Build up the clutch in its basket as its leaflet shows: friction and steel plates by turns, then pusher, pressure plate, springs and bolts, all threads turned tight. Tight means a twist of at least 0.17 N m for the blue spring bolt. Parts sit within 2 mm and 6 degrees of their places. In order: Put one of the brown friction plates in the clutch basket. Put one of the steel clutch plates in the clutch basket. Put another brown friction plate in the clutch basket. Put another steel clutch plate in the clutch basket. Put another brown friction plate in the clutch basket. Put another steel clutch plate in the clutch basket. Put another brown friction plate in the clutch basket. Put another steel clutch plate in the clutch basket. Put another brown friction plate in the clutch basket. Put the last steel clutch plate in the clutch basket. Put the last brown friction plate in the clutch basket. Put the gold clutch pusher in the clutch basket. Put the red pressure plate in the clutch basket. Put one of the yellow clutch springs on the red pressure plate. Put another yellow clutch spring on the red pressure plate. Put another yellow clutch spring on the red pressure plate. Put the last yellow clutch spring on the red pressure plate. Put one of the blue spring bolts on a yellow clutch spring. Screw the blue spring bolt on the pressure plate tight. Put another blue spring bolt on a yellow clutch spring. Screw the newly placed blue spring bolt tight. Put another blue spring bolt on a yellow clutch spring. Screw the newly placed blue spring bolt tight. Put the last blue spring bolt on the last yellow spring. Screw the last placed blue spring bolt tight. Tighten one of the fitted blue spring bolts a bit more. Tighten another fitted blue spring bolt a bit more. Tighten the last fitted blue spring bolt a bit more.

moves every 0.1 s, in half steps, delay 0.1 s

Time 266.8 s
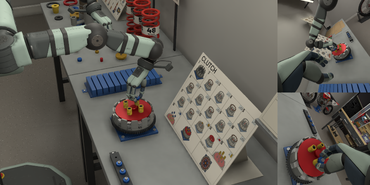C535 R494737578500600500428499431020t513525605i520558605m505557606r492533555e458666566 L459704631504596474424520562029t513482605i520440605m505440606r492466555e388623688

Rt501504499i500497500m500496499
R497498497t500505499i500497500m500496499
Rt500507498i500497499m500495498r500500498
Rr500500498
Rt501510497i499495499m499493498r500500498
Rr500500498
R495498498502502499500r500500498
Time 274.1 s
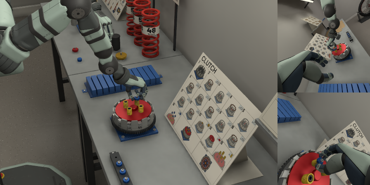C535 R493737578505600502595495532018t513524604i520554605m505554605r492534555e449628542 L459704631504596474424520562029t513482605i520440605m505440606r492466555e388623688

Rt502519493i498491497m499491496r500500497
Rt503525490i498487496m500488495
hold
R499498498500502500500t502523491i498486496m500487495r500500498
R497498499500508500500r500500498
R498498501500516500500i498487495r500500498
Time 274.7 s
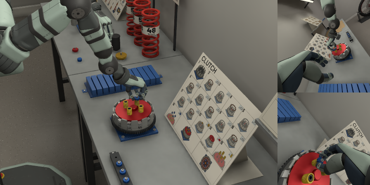C535 R493737578505600502595495531014t513526604i520553605m506553605r492534552e449628542 L459704631504596474424520562029t513482605i520440605m505440606r492466555e388623688

R498498501500518500500m499488494r500500498
R497498499499518498500
R497498499499520498500t504522491i498489496r500501498
R497498499500520500500
R499498498500518500500
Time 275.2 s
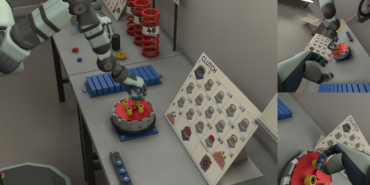C535 R493737578505600501599495514014t511526604i520553605m505553605r492535549e449627549 L459704631504596474424520562029t513482605i520440605m505440606r492466555e388623688

R499498498500518500500t505523490i498488495r500501498
R497498499500520500500
R497498499500518500500
R497496499500512500500
hold
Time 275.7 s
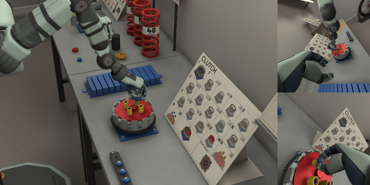C535 R493737578505600500600495496014t512526604i519553605m505553605r492536547e448628555 L459704631504596474424520562029t513482605i520440605m505440606r492466555e388623688

hold
hold
hold
R499498498501506497500
R499496498501512497500
R499496498500516500500
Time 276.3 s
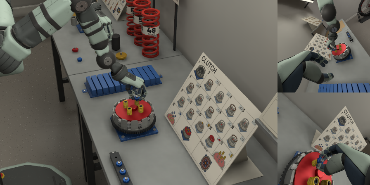C535 R493737578506600500600494493014t512526604i519553605m505553605r492536547e448628556 L459704631504596474424520562029t513482605i520440605m505440606r492466555e388623688

R499498498500516500500
R497496499500516500500t506524491
R497496499500516500500
R497498499500514500500
R497496499499514498500
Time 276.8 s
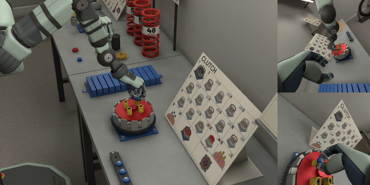C535 R493737578505600499597495477014t512526604i519553605m505553605r492536547e447630561 L459704631504596474424520562029t513482605i520440605m505440606r492466555e388623688

R497496499500516500500
R499498498500516500500
R499496498500516500500
R497496499500514500500
R497498499499508498500
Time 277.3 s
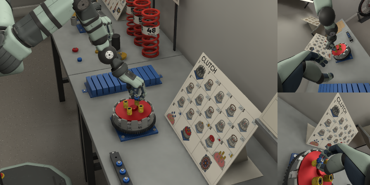C535 R493737578504600498593495465014t511526604i519553605m505553605r492536547e447631564 L459704631504596474424520562029t513482605i520440605m505440606r492466555e388623688

hold
hold
Rt507523490i499488496
hold
R499496498
R500494500
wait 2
R498496501502508499500
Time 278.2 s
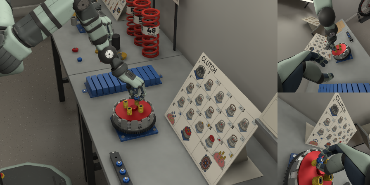C535 R493737578505600498593495463014t512526604i521552605m505553605r492536547e447631565 L459704631504596474424520562029t513482605i520440605m505440606r492466555e388623688

R498496501502514499500
R498496501500516500500
R498496501500516500500t508523491
R500494500500516500500
R498494501500516500500
